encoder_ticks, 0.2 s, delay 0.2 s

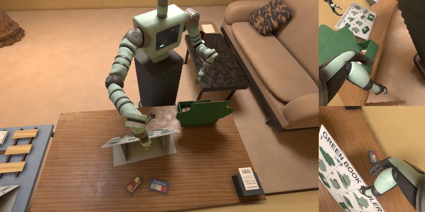R joints 57 62 -26 59 106 -117 51, 534 -470 1063, -44 14 -89, 87 -17 -46, 43, tips 13 11 104, 18 67 105, 3 68 105. L joints 0 30 -12 130 85 -103 0, 308 168 903, 1 0 -100, -40 92 0, 67, tips 13 1 105, 18 -79 106, 4 -79 105. Torso joints 317. Base. Camera 779 -574 1769, -43 33 -84, 58 81 2
2693,2751,1756,2716,3252,722,2632,43,13,11,104,18,67,105,3,68,105,2046,2385,1916,3531,3010,880,2043,67,13,1,105,18,-79,106,4,-79,105,317,0,0,2048

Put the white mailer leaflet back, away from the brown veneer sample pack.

2749,2727,1720,2603,3209,710,2683,44,13,11,104,18,67,105,3,68,105,2046,2385,1917,3532,3010,880,2043,67,13,1,105,18,-79,105,4,-79,105,317,0,0,2048
